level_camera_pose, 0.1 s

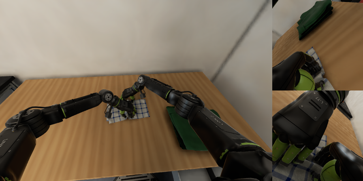R -58 603 458, -2 100 0, -100 -2 -7, 28, tips 15 27 124, 21 69 125, 4 70 125, -12 71 122, -28 72 110. L -51 603 349, 1 100 0, -100 1 -8, 27, tips 15 -27 124, 21 -68 125, 4 -70 125, -13 -70 122, -28 -72 109. Base. Head -6 46. Camera 1418, 0 72 69, 100 0 0
R486651365498600500400498493028t500500500i500500500m500500500r500500500l500500500 L487651337501600500400501492027t500500500i500500500m500500500r500500500l500500500 B500500500 E500500

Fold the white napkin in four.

R486651365498600500400498493036t500492501i500502500r500501500 L487651337501600500400501492036t500507501i500495501m500499501r500499500l500499500 E501500
